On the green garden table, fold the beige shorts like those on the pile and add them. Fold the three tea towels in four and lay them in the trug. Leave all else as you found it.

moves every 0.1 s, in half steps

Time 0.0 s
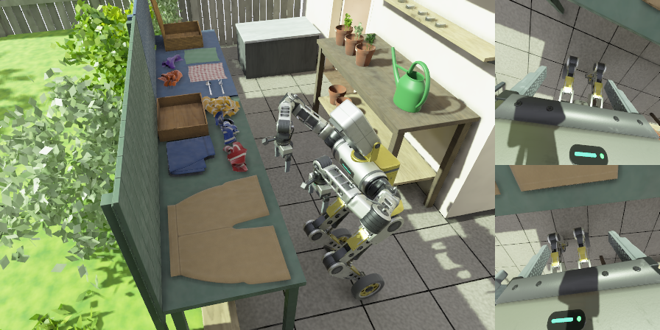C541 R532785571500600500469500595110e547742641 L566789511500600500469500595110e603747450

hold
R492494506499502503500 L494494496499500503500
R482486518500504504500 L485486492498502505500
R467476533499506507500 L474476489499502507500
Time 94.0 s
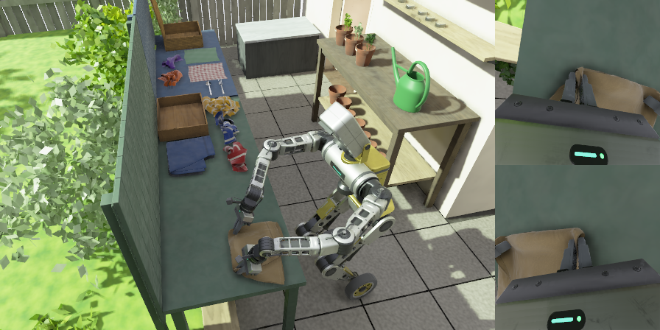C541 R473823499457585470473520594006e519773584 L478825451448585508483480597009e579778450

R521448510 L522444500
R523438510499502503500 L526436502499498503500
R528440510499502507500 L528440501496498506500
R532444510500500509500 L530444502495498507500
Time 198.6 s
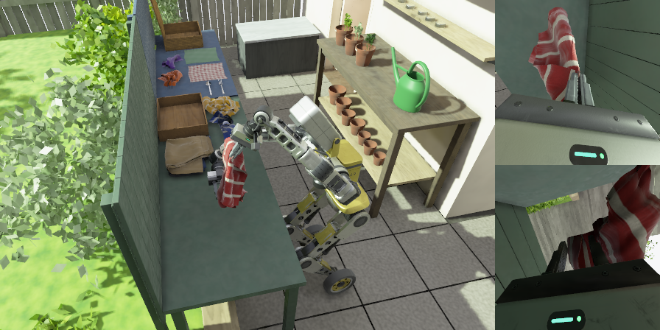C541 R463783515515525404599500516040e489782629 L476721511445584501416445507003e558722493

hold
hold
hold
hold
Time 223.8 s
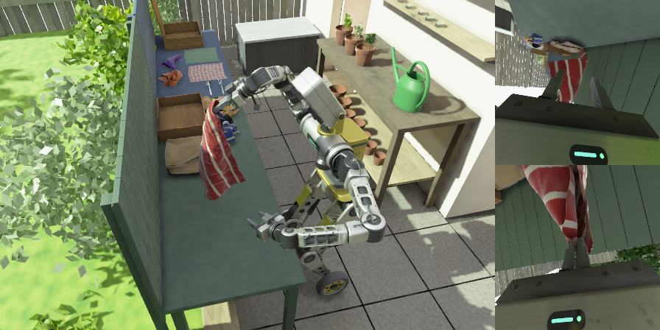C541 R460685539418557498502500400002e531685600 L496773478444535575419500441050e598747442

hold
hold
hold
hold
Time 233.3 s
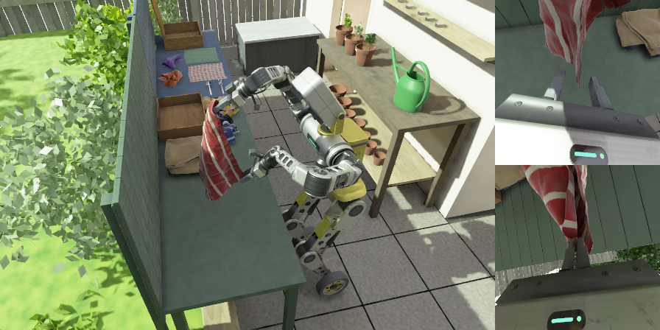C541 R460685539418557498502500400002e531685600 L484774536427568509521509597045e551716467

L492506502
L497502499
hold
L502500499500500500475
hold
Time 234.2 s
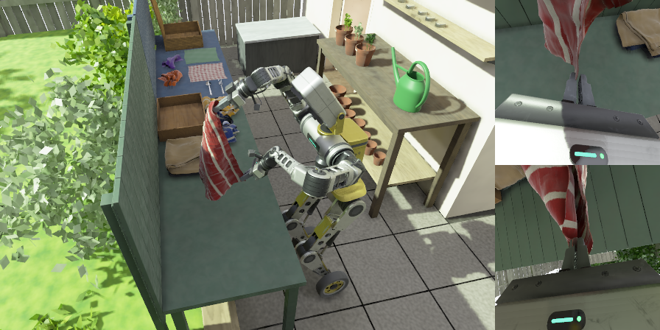C541 R460685539418557498502500400002e531685600 L483775536427568509521509597002e551717467

hold
hold
hold
hold
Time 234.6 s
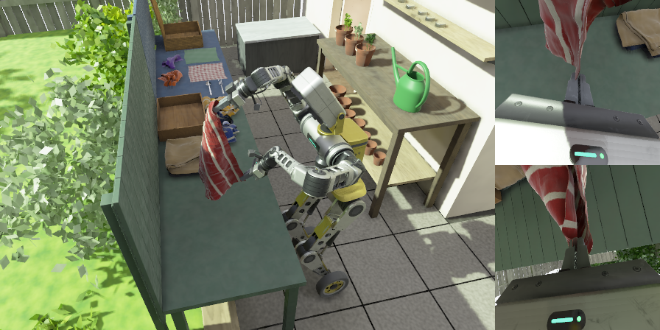C541 R460685539418557498502500400002e531685600 L483775536427568509521509597002e551717467

hold
hold
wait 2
R500502509503496496500 L502494495499502498500
R500506518504488495500 L505488488495504496500
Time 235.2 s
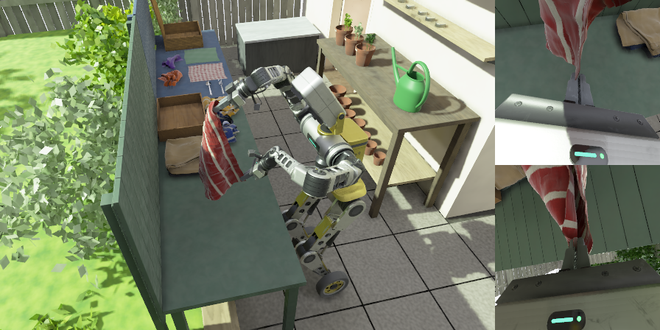C541 R460685539418558497504500400002e530685601 L483774535428568510522509597002e551717467

R500508527507480492500 L508482480494508492500
R501512533509474491500 L509478478493510490500
R503514537511472490500 L510476475492510488500
R505516536511472490500 L510476472490510489500
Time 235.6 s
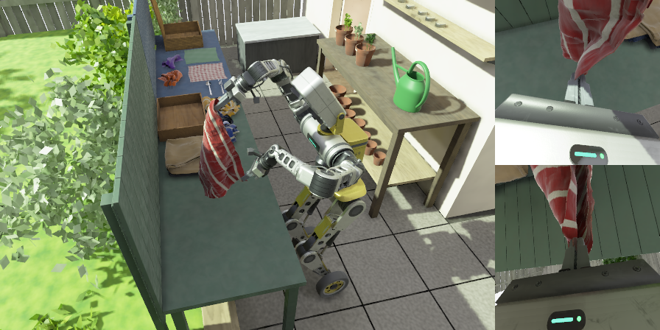C541 R461687546423563487521506402002e527684614 L485770531433574510529513595002e557714464

R504518534511472490500 L510476472490510489500
R503520532511472490500 L511478474490510489500
R504520534511474490500 L510476475490510489500e521488493
R506520533511472490500 L510478475492510488500e520488494
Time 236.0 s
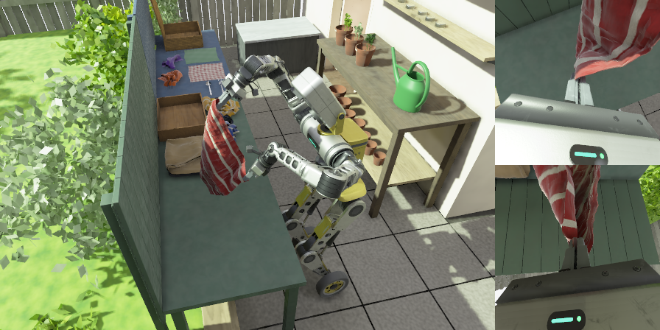C541 R462691553432570477541511410002e523686626 L487765525440579510537517591002e562712461

R508520532511472490500 L510478475492510488500
R507520530511472490500 L510478475490510489500
R507522528511472490500 L510478475490510489500
R507524528510472488500 L510478477490510489500
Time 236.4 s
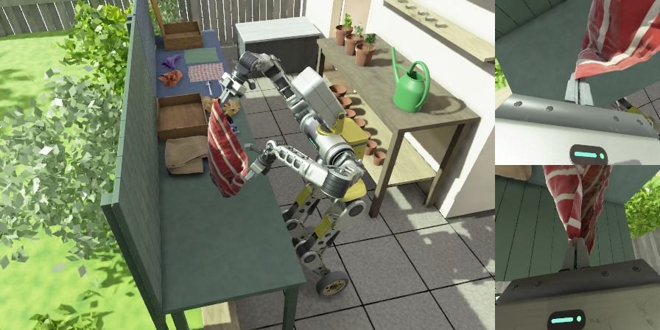C541 R463696560443576470560514421002e520689635 L490760520447585509545519587002e565711460

R509524527510472488500 L510478477490510489500
R508524525511472490500 L509480478492510488500
R511524521511472490500 L510480479492510488500
R511524521511472490500 L510478479491510491500
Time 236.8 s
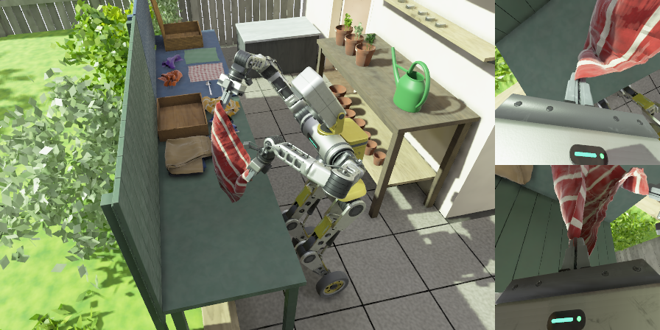C541 R465701565456583465576514437002e516693640 L492755515455589507553520582002e567710460

R512526523512474494500 L510478479491512491500
R511526521516474496500e498508514 L510480479491516491500
R511528521518474495500 L510480479491518491500
R511528521518474495500 L510480479491518491500
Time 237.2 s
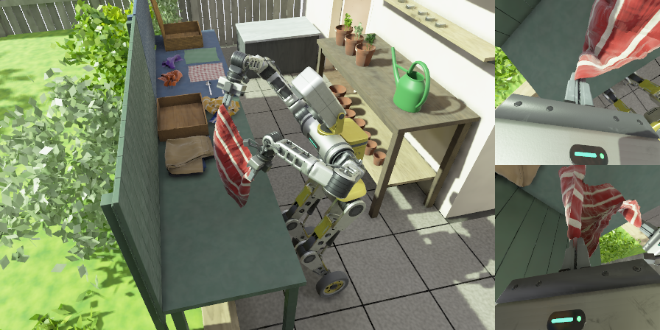C541 R468707570466588467588516455002e515695643 L494751510462592505563522574002e568710459

R511532521517474498500 L511480481491518491500
R511532521517474498500 L511480483491518491500
R511532521517474498500 L512480485491518491500
R510534520519474497500 L512480485490518489500
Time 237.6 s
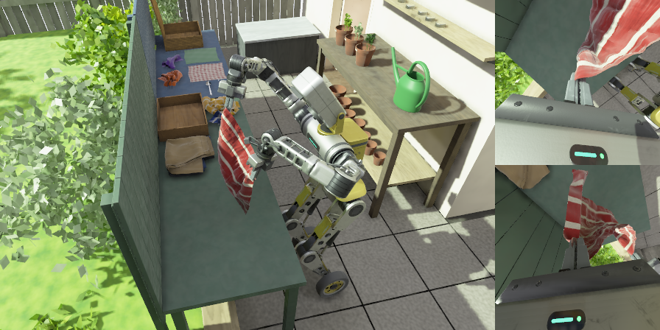C541 R470714575474593473595519475002e513698646 L496746506469595504574522563002e568709459

R510536520519474497500 L511482483492518488500
R512536519516474496500 L512482485493518490500e503490505
R512536519516474496500 L514482484491518491500
R512538519517474498500 L515480486491518491500
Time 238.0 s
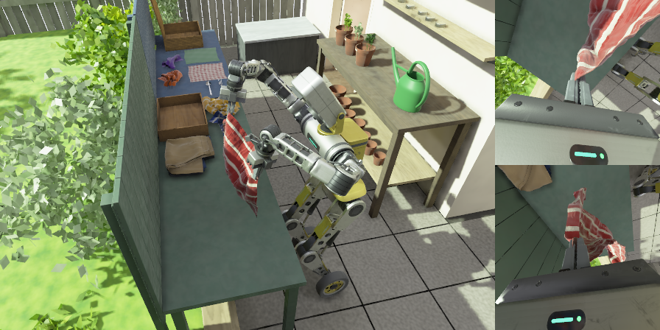C541 R472722579481596480598519497002e512701648 L499742503476597502583520551002e568708461

R513538516517474498500 L512482485491518491500
R512540514519474497500 L513482486491518491500
R512540514519474497500 L513482486491518491500
R514540513516476496500 L513482486493518490500
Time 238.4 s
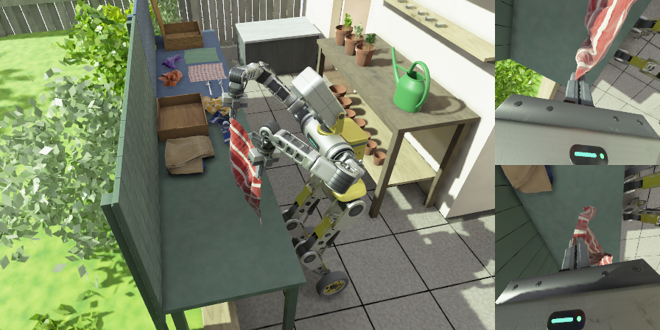C541 R475730582485598490597517518002e510704649 L502738500483598498591517538002e568706462

R512534510513480498500e500504504 L511486490494516492500
R508524507511486499500 L508490494495510496500
R504510503506492499500 L504496495496506497500
hold
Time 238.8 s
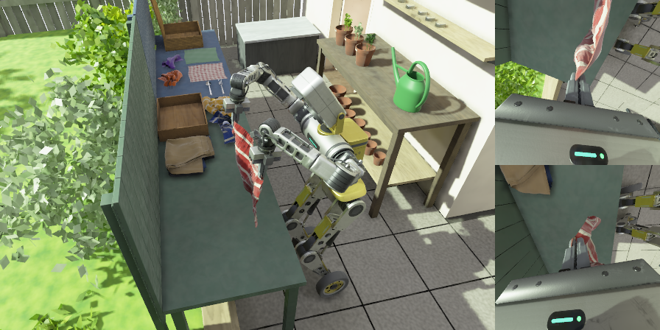C541 R477736584487599496594514530002e510704649 L504736498486599496594514530002e567706462

R500500500
L500500500
hold
hold
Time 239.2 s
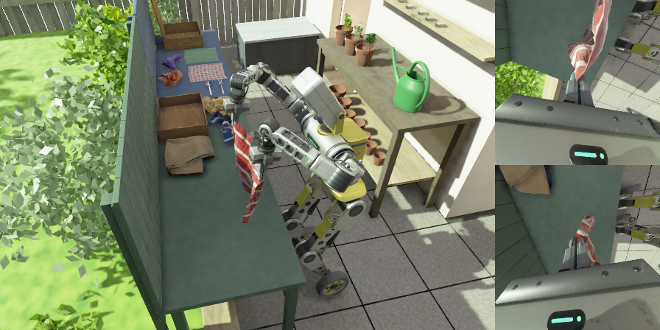C541 R477736584487599496594513530002e510704649 L504736498487599495594514530002e567706462

hold
hold
hold
hold
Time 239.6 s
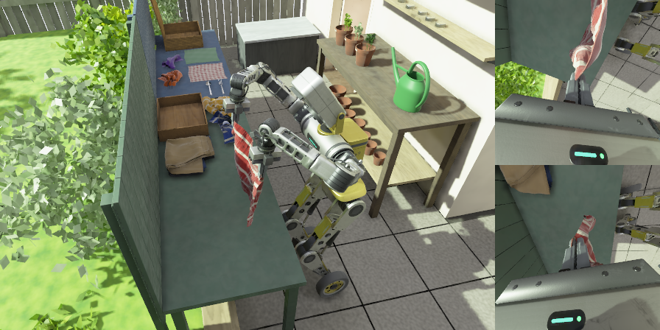C541 R477736584487599496594513530002e510704649 L504736498487599495594514530002e567706462

hold
hold
hold
hold
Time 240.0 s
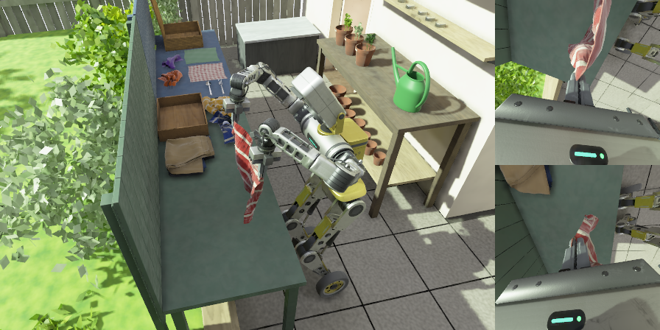C541 R477736584487599496594513530002e510704649 L504736498487599495594514530002e567706462

hold
hold
hold
hold
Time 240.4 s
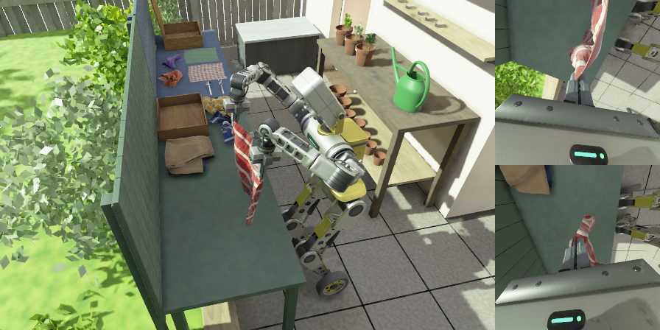C541 R477736584487599496594513530002e510704649 L504736498487599495594514530002e567706462

hold
hold
hold
hold
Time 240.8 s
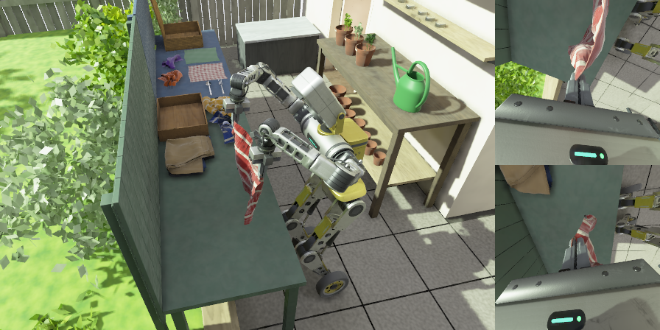C541 R477736584487599496594513530002e510704649 L504736498487599495594514530002e567706462

hold
hold
hold
hold
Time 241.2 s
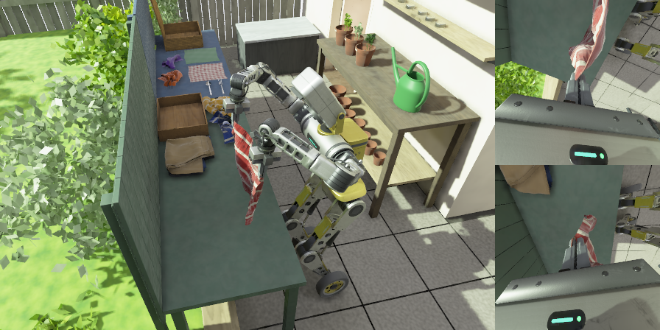C541 R477736584487599496594513530002e510704649 L504736498487599495594514530002e567706462

hold
hold
hold
hold
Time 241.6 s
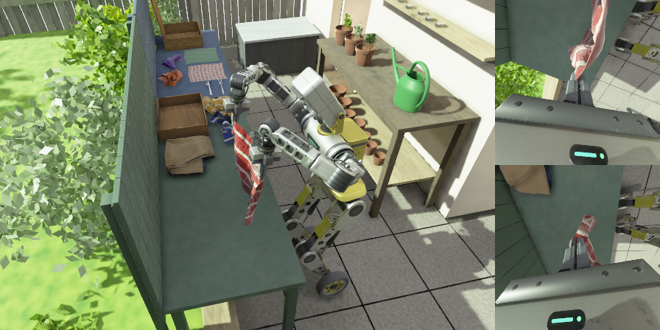C541 R477736584487599496594513530002e510704649 L504736498487599495594514530002e567706462

hold
hold
hold
hold
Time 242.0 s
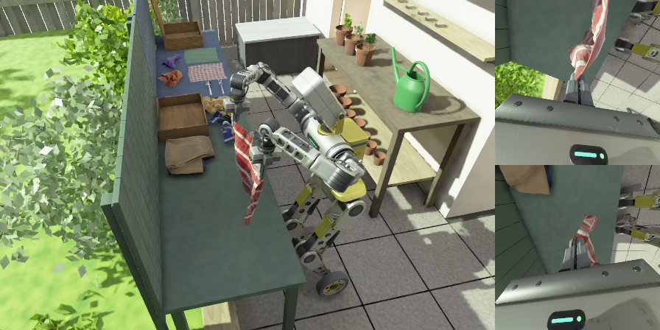C541 R477736584487599496594513530002e510704649 L504736498487599495594514530002e567706462

hold
hold
hold
hold
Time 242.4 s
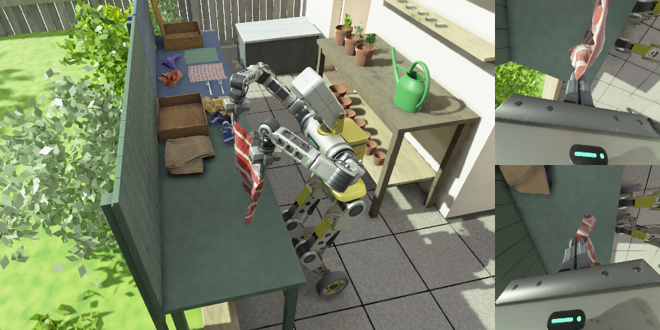C541 R477736584487599496594513530002e510704649 L504736498487599495594514530002e567706462

hold
hold
hold
hold
hold
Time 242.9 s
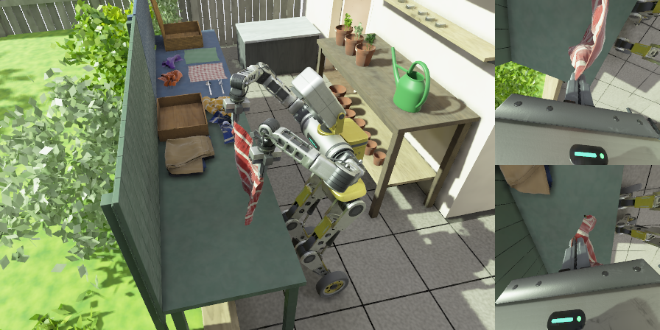C541 R477736584487599496594513530002e510704649 L504736498487599495594514530002e567706462

hold
L501500497
R497500504 L502500495
R497500508 L504500494
R497502511 L503500492
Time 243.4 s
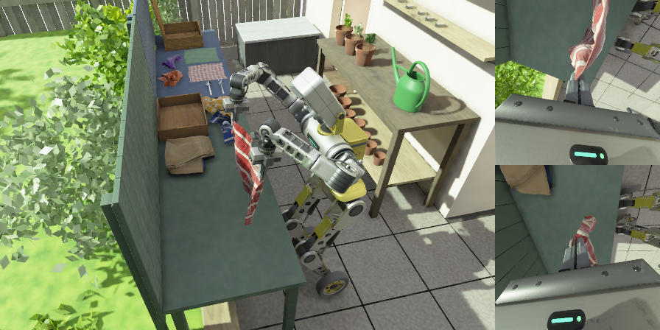C541 R476736585487599496594513530002e510705650 L504736497487599495594514530002e568706462

R497502511 L503498489
R497500511 L503498489
R497500511 L503500489
R497500511498500501500 L503500489
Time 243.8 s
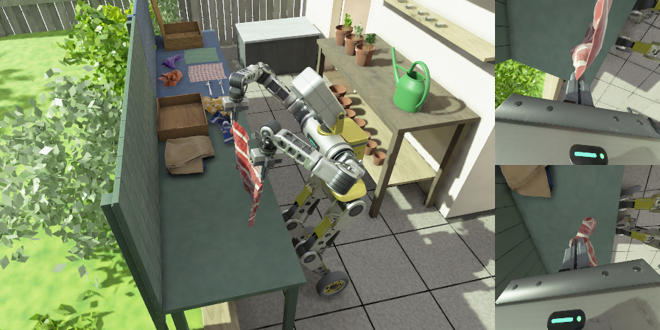C541 R476736587487599496594513530002e510706651 L505736495487599495594514530002e569707461

R495500512 L503500489502500499500
R495500512 L503500489
R496500509 L503500489
R496500506 L503500492
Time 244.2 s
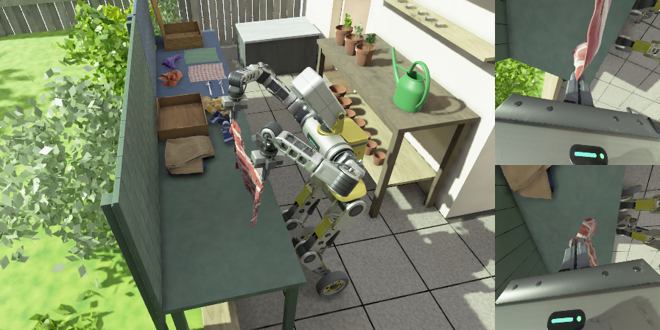C541 R475736589487599495594514530002e510707653 L506736492487599496594514530002e570708460

L503500496
R499500503
L500500500
hold
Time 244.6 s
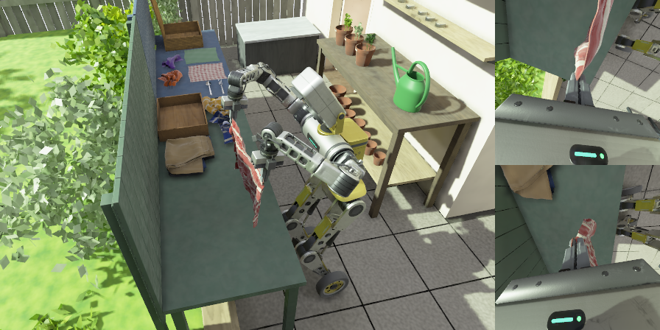C541 R474736590487599495594514530002e510707654 L506736492487599496594514530002e570708459

hold
hold
hold
hold
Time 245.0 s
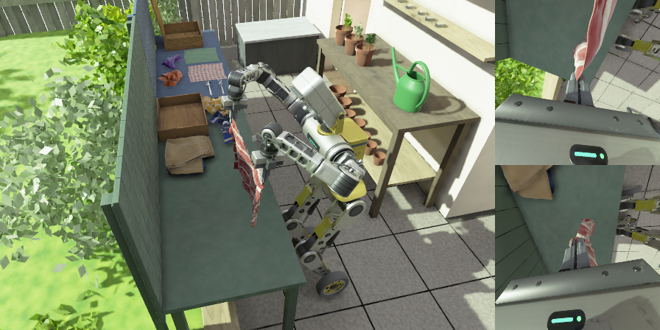C541 R474736590487599495594514530002e510707654 L506736492487599496594514530002e570708459

hold
hold
hold
hold
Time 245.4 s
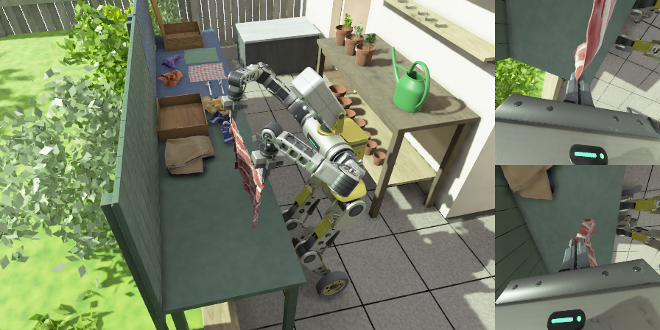C541 R475736590487599495594514530002e510707654 L506736492487599496594514530002e570708459

hold
hold
hold
hold
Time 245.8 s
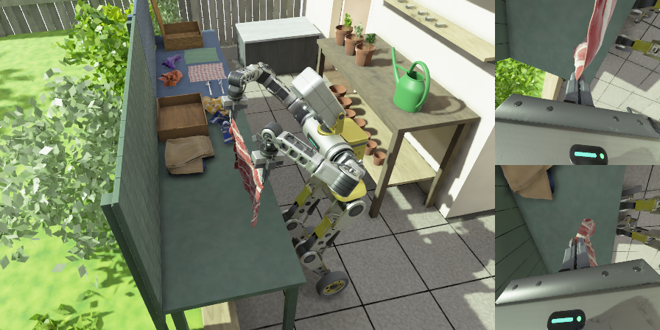C541 R475736590487599495594514530002e510707654 L506736492487599496594514530002e570708459

hold
hold
hold
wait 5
R503504501504500500500 L503504501497500499500
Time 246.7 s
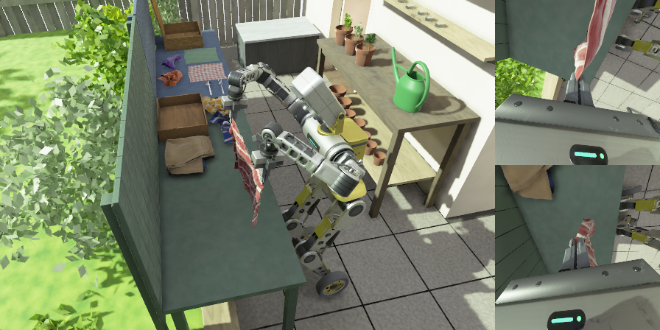C541 R475736590487599495594514530002e510707654 L506736492487599496594514530002e570708459

R505508502509500500500 L504508500494498496500e501490506
R508512503513500500500 L509512500489498492500
R510516506516500501500 L510514502486500489500
R510518506518500500500e502488486 L510518502486500489500
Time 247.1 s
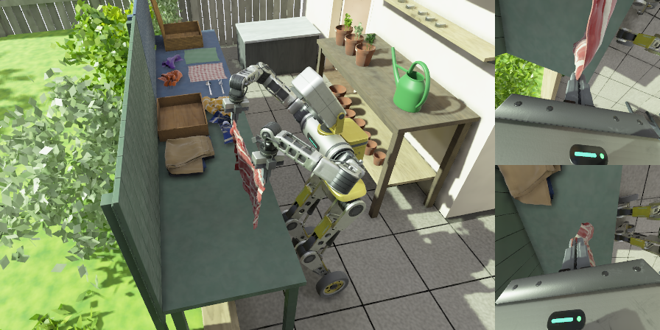C541 R476738591487599504595511530002e510706652 L508738492492599489595511530002e569706461

R510518506518500500500e505484484 L513518503486498489500e494486514
R512516505520500499500e506482481 L513518503486498489500e496480518
R512516505518500500500e506482481 L513516503486500489500e494482519
R511516503517502498500e505484479 L510518502486500487500e492484520
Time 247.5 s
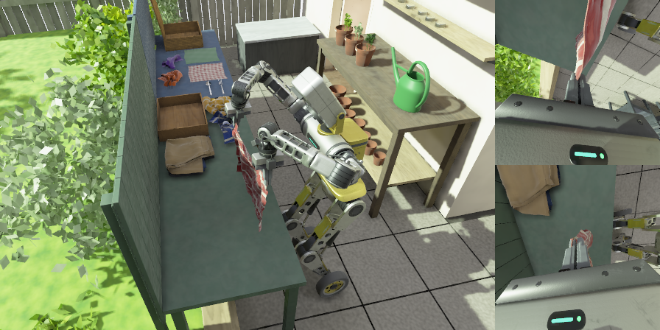C541 R478742592487597518595507531002e511702648 L510742493500598478595507530002e568703464

R512518505517502498500e505484479 L512518501486498487500e492484520
R512516505520500499500e504484478 L510516502486498489500e492484520
R512516505518500500500e504484478 L511514503486500489500e492484520
R508512503513500500500 L510512502488500490500e494486519
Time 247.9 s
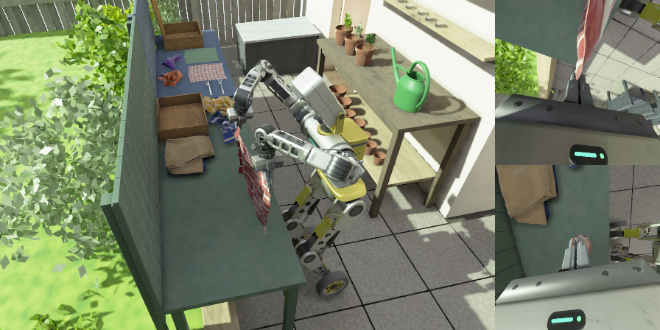C541 R481746593488594531595502531002e512699643 L512746493508594468595502530002e566699469

R505510502511500499500 L507510501492500493500e498488514
hold
hold
hold
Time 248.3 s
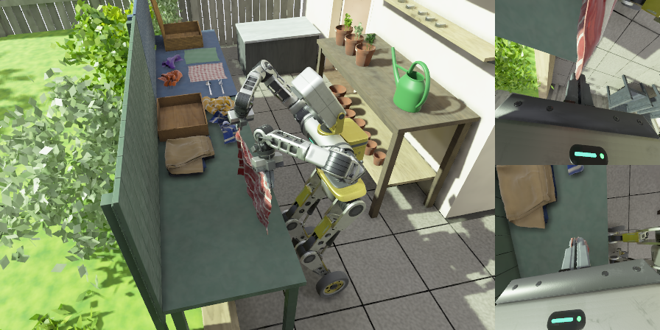C541 R482747593488593536595500531002e512698641 L513747493511593464595500530002e566698471

hold
hold
hold
hold
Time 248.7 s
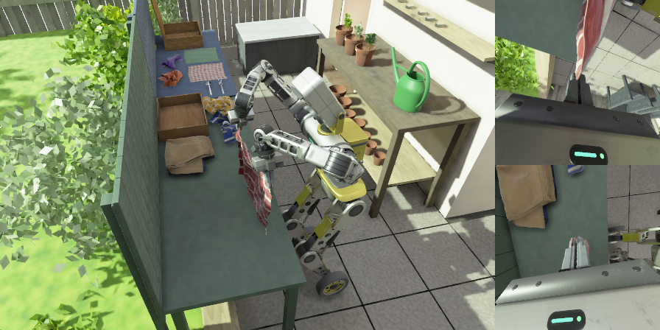C541 R482747593488593536595500531002e512698641 L513747493511593464595500530002e566698471

hold
hold
R501500502
hold
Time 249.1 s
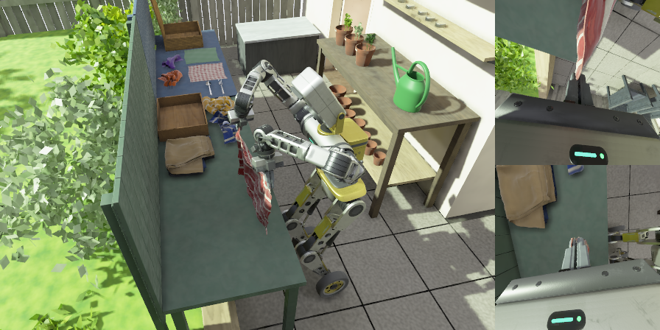C541 R482747593488593536595500531002e512698642 L513747493511593464595500531002e566698471

hold
hold
R496508500 L497508499
R490516498 L494516496
R486526498 L487526493
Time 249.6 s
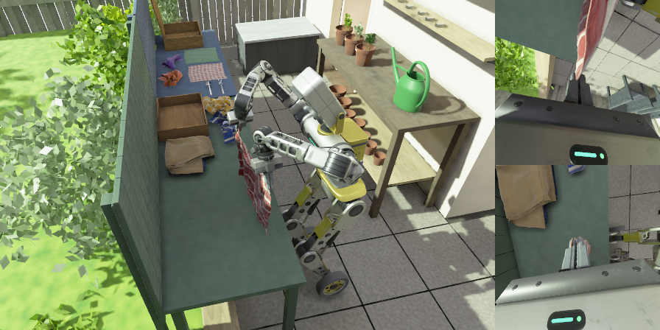C541 R480749593488593535595500531002e511699642 L512749493511593464595500530002e565699471

R481532498 L484534490
R479534498 L479536490
R477534494 L478534491
R474532493500502500500 L476530492
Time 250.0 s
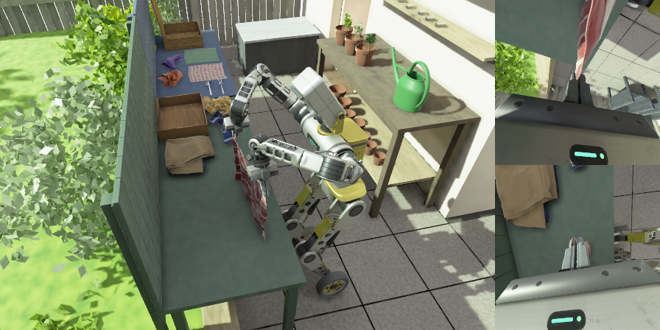C541 R476757592488593536595500531002e508702640 L508757491512593464595500531002e562702470

R473530491 L473528491e483508506
R470526491 L470526491
R468524490 L468522490
R468522490 L468522490
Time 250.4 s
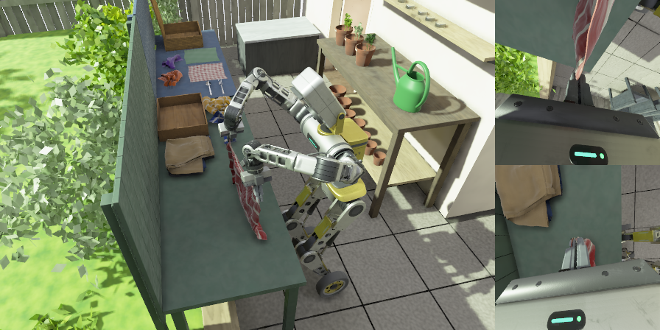C541 R469762590489593536595500530002e505705637 L501762489511593465595500531002e557704471

R468522490 L468522490
R468522490e490508480 L468522490
R468522490 L468524490
R470524491 L469526489
